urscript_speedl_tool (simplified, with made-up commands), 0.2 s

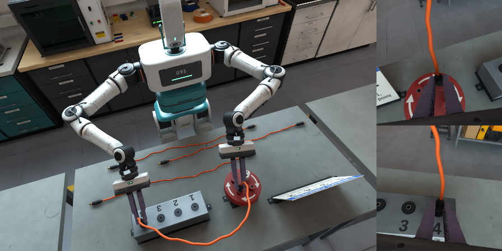R -253 837 256, 18 67 -72, -97 1 -24, 16. L 132 803 363, 6 74 -67, -100 0 -10, 16. Base. Camera 951, -7 76 65, 100 9 0

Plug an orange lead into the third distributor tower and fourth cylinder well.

right: speedl(in_tool([-0.057, 0.008, 0.051, -0.02, -0.13, 0.02]), a=5)
right: rq_move(255)
left: speedl(in_tool([-0.048, -0.004, 0.057, 0.00, -0.11, 0.01]), a=5)
left: rq_move(255)
set_base([0.000, 0.000, 0.00])
